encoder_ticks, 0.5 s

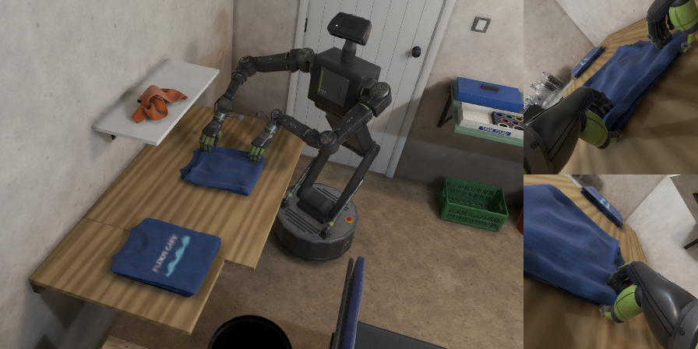R joints 57 60 -76 88 56 -27 19, 581 -316 22, 21 3 -98, 92 34 20, 39, tips 15 20 125, 21 74 125, 4 74 126, -12 75 122, -28 77 110. L joints 57 -6 -89 84 7 -96 93, 467 -127 25, 21 3 -98, -97 -11 -22, 39, tips 15 -20 124, 21 -74 125, 4 -74 126, -13 -75 122, -27 -77 109. Torso joints 412. Base. Camera 1676 1002 1327, -57 -51 -65, -71 70 7
2692,2728,1188,3045,2691,1737,2267,39,15,20,125,21,74,125,4,74,126,-12,75,122,-28,77,110,2696,1977,1035,3006,2132,957,3109,39,15,-20,124,21,-74,125,4,-74,126,-13,-75,122,-27,-77,109,412,0,0,2048

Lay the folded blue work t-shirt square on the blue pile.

2690,2724,1187,3037,2691,1742,2264,40,15,19,125,21,74,126,4,74,126,-12,74,122,-28,77,110,2693,1976,1033,3001,2130,962,3111,40,15,-19,124,21,-74,125,4,-75,126,-13,-75,122,-27,-77,109,412,0,0,2048
